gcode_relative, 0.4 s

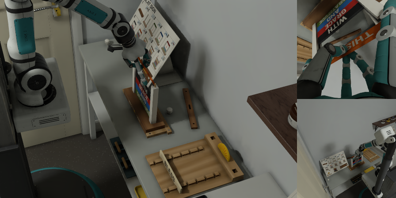R 502 63 275, 43 8 -90, 90 4 43, 4, tips 0 -10 146, 99 -33 140, 6 8 146, -6 8 146, -89 -29 145. Base. Camera 55 -1212 1360, 26 68 -69, 95 -32 4

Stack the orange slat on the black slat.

G91 G1 X0.3 Y-2.9 Z-4.5 A-0.3 B0.0 C0.0 S0.0
